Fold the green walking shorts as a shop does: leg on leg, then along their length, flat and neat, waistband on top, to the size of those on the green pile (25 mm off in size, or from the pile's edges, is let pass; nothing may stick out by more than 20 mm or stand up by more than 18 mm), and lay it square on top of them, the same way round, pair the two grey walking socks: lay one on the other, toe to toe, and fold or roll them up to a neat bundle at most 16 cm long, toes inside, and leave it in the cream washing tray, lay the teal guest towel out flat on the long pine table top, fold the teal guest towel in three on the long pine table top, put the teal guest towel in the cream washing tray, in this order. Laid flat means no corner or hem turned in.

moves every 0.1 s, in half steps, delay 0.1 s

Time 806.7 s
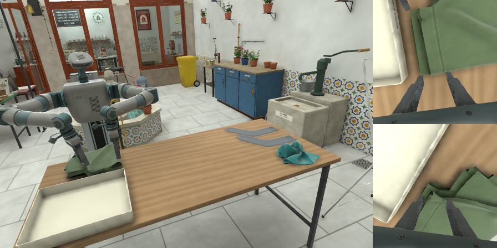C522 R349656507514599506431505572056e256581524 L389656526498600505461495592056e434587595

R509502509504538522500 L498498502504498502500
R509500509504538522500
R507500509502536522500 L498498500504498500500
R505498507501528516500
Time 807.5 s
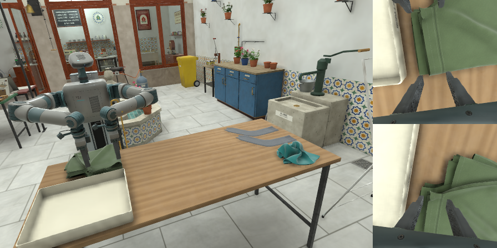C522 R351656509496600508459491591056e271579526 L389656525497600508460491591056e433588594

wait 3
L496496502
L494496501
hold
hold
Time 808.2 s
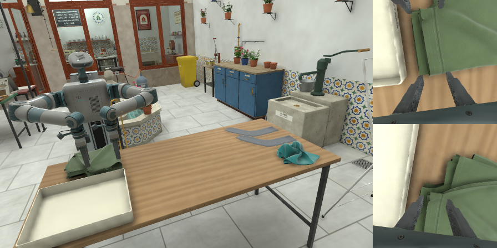C522 R351656509496600508460491591056e272579526 L389656525497600508460491591056e433587594

hold
hold
R504510502500500500494 L496510502500500500494
R508522505 L494522499e494510495
R511534507 L492534499
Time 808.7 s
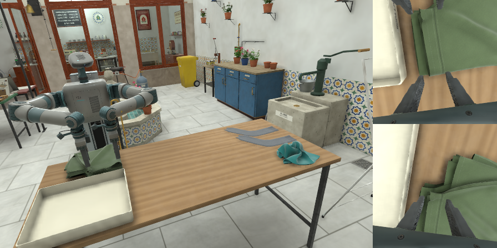C522 R351657509496600508460491591050e272579526 L389656525497600508460491591050e433588594

R511536507 L494536497
R507536507 L494538499
R504536504 L496536502
R500536504 L498536502
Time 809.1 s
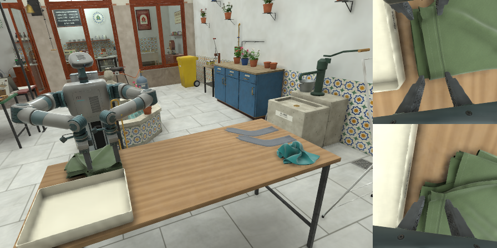C522 R353662510496600508460491591050e274582526 L388662525497600508460491591050e432590593

R498534502 L498534502
R498524502 L498524502
R498514502
L500504502
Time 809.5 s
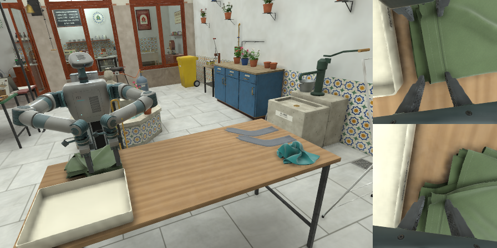C522 R353668510496600508460491591050e274586526 L387668525497600508460491591050e432593593

hold
hold
hold
R498502502 L498502502
R498504502 L498504502
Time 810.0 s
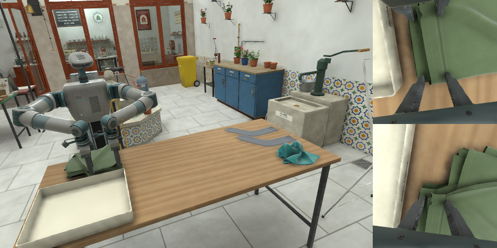C522 R353669510496600508460491591050e274586526 L388669525497600508460491591050e432594593

R498508502 L498508502
R500510502 L498508502
R500510500 L500510502
R500510502 L500510502
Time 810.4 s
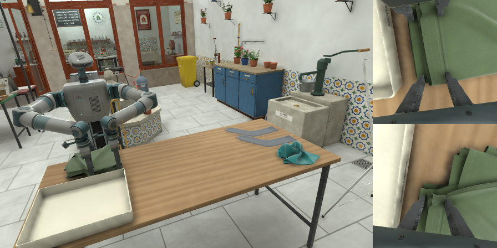C522 R353670510496600508460491591050e274587526 L387670525497600508460491591050e432595593

hold
R498504502
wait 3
L498502502
R498504502498500500496 L498502502500500500496
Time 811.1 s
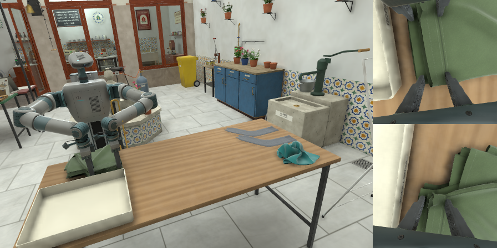C522 R353671510496600508460491591050e275588526 L387671525497600508460491591050e432595593

hold
R498504504498500500496 L498502504500500500496
R496504504 L497502506
R496504504500500498495 L497502506498500500496
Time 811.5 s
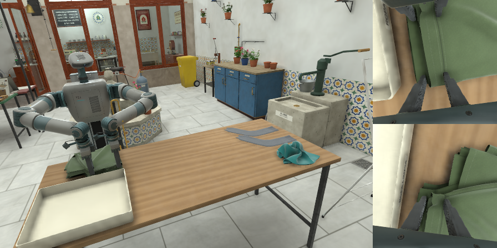C522 R353671510496600508459491591043e275587526 L387671525496600508460491591043e432596593

R495504506 L497502506
R495504506500500500496 L497502506498500500496
R495504508 L495502508
R495504508498500500496 L495502506500500500496
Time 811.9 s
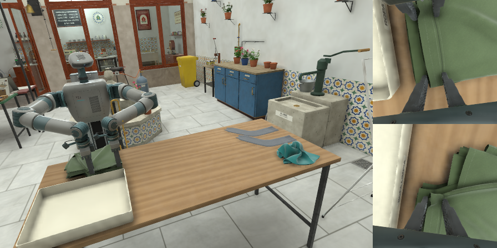C522 R353671511497600508460491591036e274587526 L387671526496600508460491591035e433596594

R495502508 L495500508
R495504508498500500495 L495502508500500498496
R495504508500500500500
R495504508500500500496 L495502508500500498496
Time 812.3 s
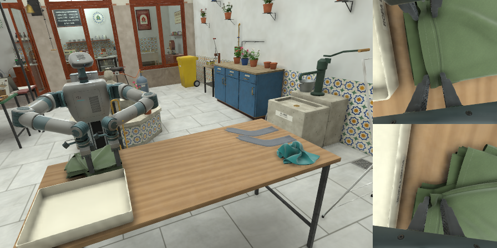C522 R352671512497600508460492591028e273587526 L387671527496600508460491591028e433596594

R495504508 L495500508500500500500
R495504508500500500495 L495502508500500500496
R495504510 L495502508
R495504508500500500496 L495502508500500500496
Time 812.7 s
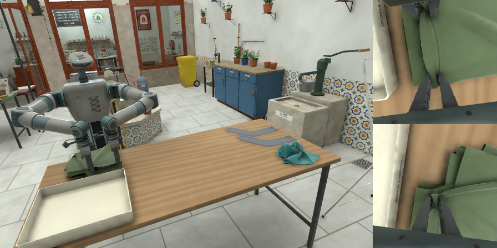C522 R352671513497600508460492591020e273587526 L386671528496600508460491591020e434595594

R493504507
R493504507500500500495 L495502508500500500496
R493504509 L495502508e498494498
L495502508e498494498
